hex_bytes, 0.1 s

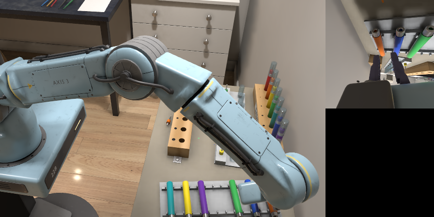R 256 619 401, 19 87 44, -97 24 -5, 23. Camera 684, 0 67 74, 100 -1 0

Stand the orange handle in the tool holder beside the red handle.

81A7F87FE7FA7F2808AD3
